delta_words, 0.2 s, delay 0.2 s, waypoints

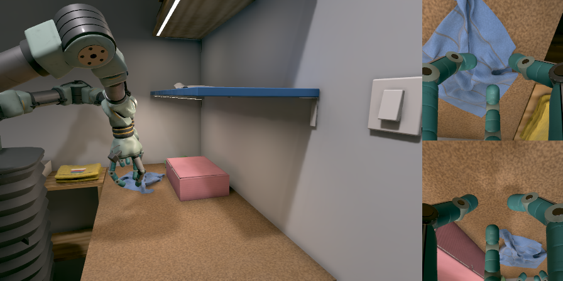R -250 270 803, 7 99 16, -82 -4 57, 39, tips 0 -28 147, 24 14 146, -24 14 146. L -343 283 1073, 2 100 -5, -58 -3 -81, 42, tips 0 29 146, 25 -14 146, -25 -14 146. Base. Camera 385, 0 17 99, 100 -1 0

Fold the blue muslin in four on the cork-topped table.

R right 0 tipaway 0 close 1t500500500i499500500m500500500 L left 16 up 1 away 7 ccw 3 open 1t500499500i500500500m500500500 B501500500
